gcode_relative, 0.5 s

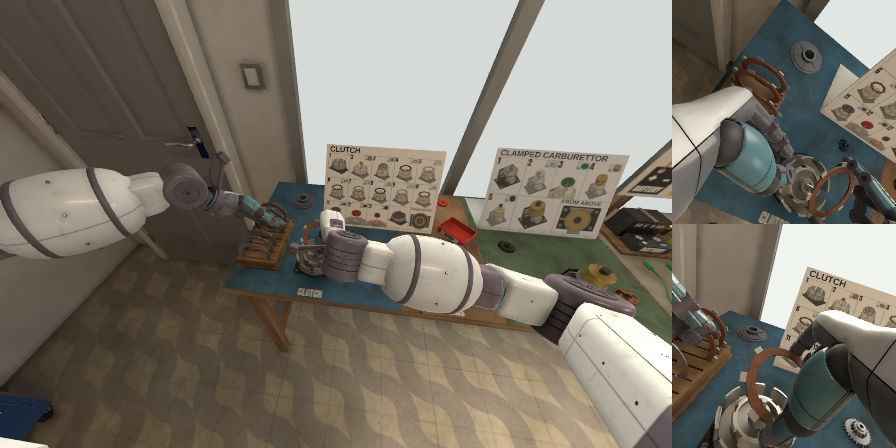R 622 101 125, 28 29 -91, 96 -4 28, 70, tips 22 -2 153, 22 122 155, 9 56 79. L 629 235 170, -5 -84 -54, -66 -38 65, 11, tips 21 -43 153, 29 -74 155, 6 -74 154. Base. Head 6 46. Camera 185 8 646, 69 8 -72, 11 -99 0

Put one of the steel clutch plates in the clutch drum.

T1 G91 G1 X-7.0 Y10.5 Z-5.6 A-10.5 B10.4 C11.7 S55.1
T2 G91 G1 X4.3 Y47.0 Z-4.9 A11.0 B-13.4 C-13.2 S11.8
